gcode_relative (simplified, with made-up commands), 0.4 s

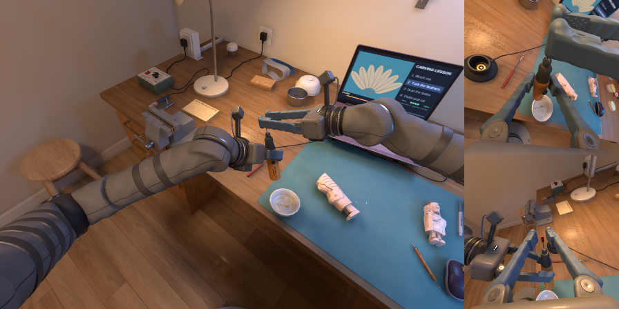R 572 -50 251, 45 79 -42, 82 -55 -16, 19. L 534 -71 156, 53 -58 -62, -41 -82 41, 31. Camera 97 6 663, 64 5 -76, 8 -100 0

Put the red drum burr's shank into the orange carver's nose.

T1 G91 G1 X11.1 Y-17.1 Z12.7 A-5.6 B0.2 C4.1 S14.0
T2 G91 G1 X4.6 Y-17.5 Z-12.2 A1.9 B-3.5 C-2.1 S0.4
